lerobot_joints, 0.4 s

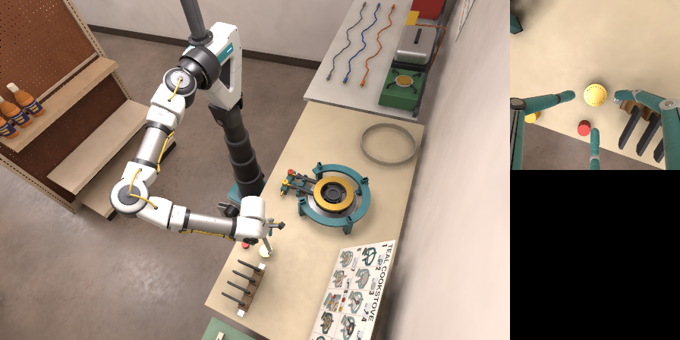R joints 59 76 -87 103 -105 65 -60, 393 -385 102, 1 0 -100, 0 -100 0, 73, tips 0 -43 200, 37 21 199, -38 22 200. Torso joints 524. Base. Camera 724 -667 1222, -41 41 -82, 83 54 -14
{"j1.pos": 59.2, "j2.pos": 75.9, "j3.pos": -87.1, "j4.pos": 102.6, "j5.pos": -104.6, "j6.pos": 65.1, "j7.pos": -60.0, "grip.pos": 42, "thumb_x.pos": 0.0, "thumb_y.pos": -42.8, "thumb_z.pos": 199.6, "index_x.pos": 36.9, "index_y.pos": 21.1, "index_z.pos": 199.4, "middle_x.pos": -37.6, "middle_y.pos": 21.5, "middle_z.pos": 199.8, "t1.pos": 524.2, "forward.pos": 0.0, "left.pos": 0.0, "turn_left.pos": 0.0}

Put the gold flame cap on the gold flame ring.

{"j1.pos": 57.6, "j2.pos": 72.8, "j3.pos": -91.0, "j4.pos": 97.4, "j5.pos": -105.3, "j6.pos": 59.9, "j7.pos": -61.0, "grip.pos": 42, "thumb_x.pos": 0.0, "thumb_y.pos": -43.1, "thumb_z.pos": 199.6, "index_x.pos": 37.3, "index_y.pos": 21.3, "index_z.pos": 199.4, "middle_x.pos": -37.9, "middle_y.pos": 21.8, "middle_z.pos": 199.8, "t1.pos": 524.5, "forward.pos": 0.2, "left.pos": 0.0, "turn_left.pos": 0.0}
